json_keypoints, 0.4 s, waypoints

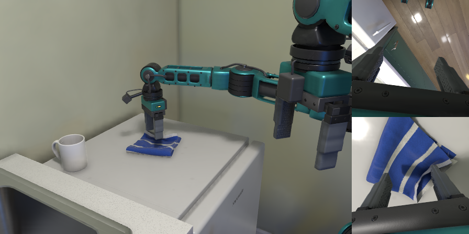R 458 -641 59, 0 0 -100, 19 -98 0, 72. L 346 -30 289, 0 0 -100, 0 100 0, 94. Camera 650 329 511, -25 -89 -38, -96 28 -1
{"right": {"points": [458.4, -641.2, 179.1, 449.5, -596.4, 59.0, 466.5, -686.4, 59.1]}, "left": {"points": [345.6, -29.5, 408.7, 345.5, 27.4, 288.7, 345.6, -86.6, 288.7]}}

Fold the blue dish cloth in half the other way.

{"right": {"points": [468.0, -624.1, 180.0, 428.4, -586.5, 60.0, 507.6, -661.6, 60.0]}, "left": {"points": [345.6, -29.3, 408.7, 345.5, 27.6, 288.7, 345.6, -86.4, 288.7]}}
